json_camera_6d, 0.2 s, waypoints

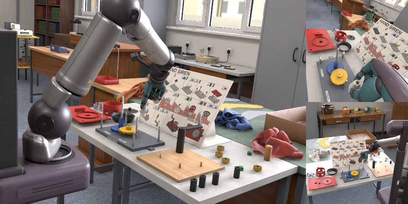R -35 9 1418, -38 89 27, 19 -21 96, 9, tips 15 28 124, 16 59 126, 6 45 65, -10 42 58, -22 41 52. Base. Camera 489, 8 -97 -23
{"arm": {"position": [-0.035, 0.009, 1.418], "rotation": [-0.907, -0.413, 0.089, 0.189, -0.208, 0.960], "gripper": 0.009, "thumb": [0.015, 0.028, 0.124], "index": [0.016, 0.059, 0.126], "middle": [0.006, 0.045, 0.065], "ring": [-0.010, 0.042, 0.058], "little": [-0.022, 0.041, 0.052]}, "base": [0.000, 0.000, 0.000]}

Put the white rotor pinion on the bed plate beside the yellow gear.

{"arm": {"position": [-0.053, -0.001, 1.441], "rotation": [-0.906, -0.414, 0.089, 0.191, -0.212, 0.958], "gripper": 0.000, "thumb": [0.016, 0.036, 0.122], "index": [0.017, 0.051, 0.124], "middle": [0.006, 0.045, 0.065], "ring": [-0.010, 0.041, 0.058], "little": [-0.021, 0.041, 0.053]}, "base": [0.000, 0.000, 0.000]}
